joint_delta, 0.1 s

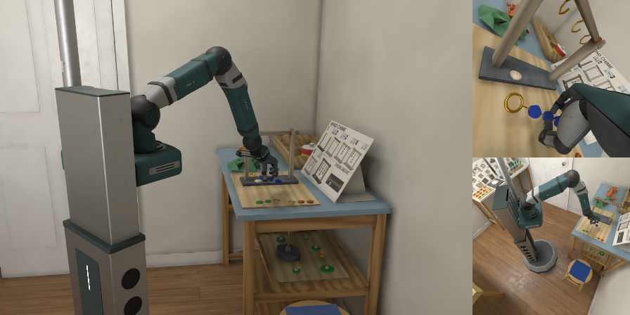R joints 4 58 98 -19 -8, 672 -32 70, 8 -9 -99, 100 4 8, 8, tips 18 31 106, 18 63 108, 6 45 63. Torso joints 749. Base. Camera -661 -1048 648, 71 65 -27, 67 -74 0

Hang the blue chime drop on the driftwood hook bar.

R501490494517597492t500503498i501495498m500499501 B500500500
